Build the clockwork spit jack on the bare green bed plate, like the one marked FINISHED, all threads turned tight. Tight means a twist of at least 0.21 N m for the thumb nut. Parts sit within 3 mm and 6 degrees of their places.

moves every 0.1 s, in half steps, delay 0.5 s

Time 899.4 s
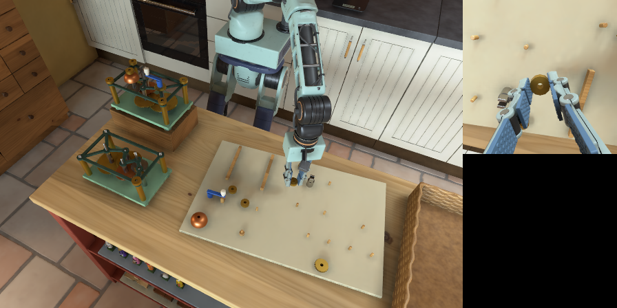C550 R545695390501600500402501482026e538584469

R382476531502462500500
R380478533502462500500
R382480533502462502500e445482520
R384482532500462502500e447486520
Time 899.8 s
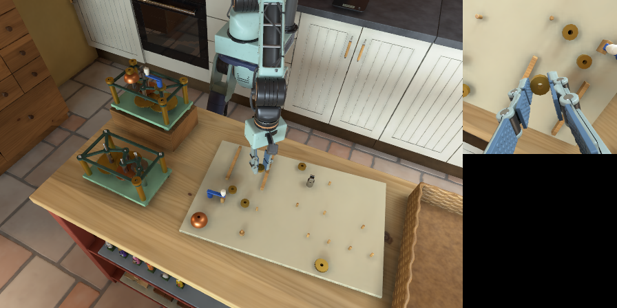C550 R523689397501600500409501458026e527575473

R382482531500462502500e441490522
R380484533502462500500e439494522
R380484533502462500500e440500520
R382486533500462502500
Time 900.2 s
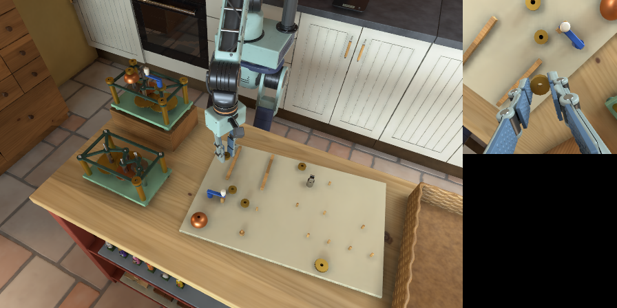C550 R493683405501600500427501431026e509568480

R384488532500462502500
R380488533500462502500
R380490533500462500500
R380490533500462500500
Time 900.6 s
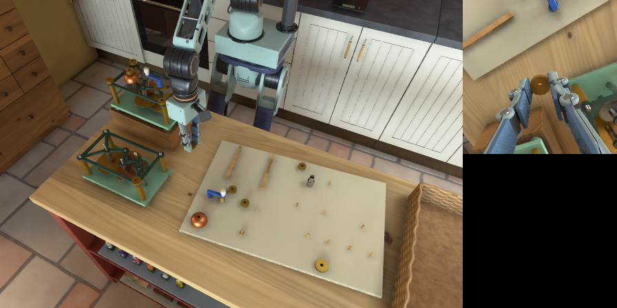C550 R467679413501600500451501413026e495566484

R384494532500462500500
R382498531500462502500
R382502533500462502500
R388512532500464502500
